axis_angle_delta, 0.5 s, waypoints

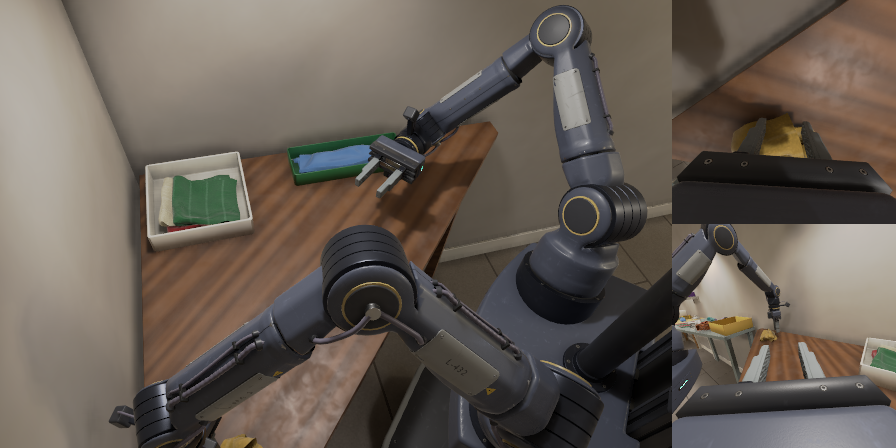R 468 -99 190, 13 99 0, 99 -13 0, 40. L 480 455 52, -1 0 -100, 15 -99 0, 50. Base. Camera 233 518 889, 28 -56 -78, -87 -49 4

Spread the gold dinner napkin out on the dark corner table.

right position: 0.0 0.0 0.0
left position: -0.1 0.0 -2.9; rotation: -0.22 -0.03 -0.98 0.2
base: 0.0 0.0 0.0
